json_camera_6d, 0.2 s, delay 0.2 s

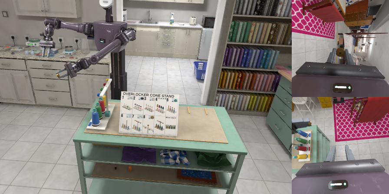R -812 -336 1733, -8 99 -13, -100 -8 5, 30. L -655 -165 1609, -91 41 -7, -36 -85 -38, 27. Base. Camera 1808, 4 -89 -46
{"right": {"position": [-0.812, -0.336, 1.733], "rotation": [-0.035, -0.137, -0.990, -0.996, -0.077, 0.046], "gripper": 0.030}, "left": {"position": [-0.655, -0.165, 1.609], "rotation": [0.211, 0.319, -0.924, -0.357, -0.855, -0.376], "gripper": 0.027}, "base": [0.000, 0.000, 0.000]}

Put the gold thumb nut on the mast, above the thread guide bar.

{"right": {"position": [-0.812, -0.335, 1.734], "rotation": [-0.034, -0.136, -0.990, -0.996, -0.078, 0.045], "gripper": 0.030}, "left": {"position": [-0.614, -0.165, 1.609], "rotation": [-0.007, 0.221, -0.975, -0.532, -0.827, -0.184], "gripper": 0.021}, "base": [0.000, 0.000, 0.000]}
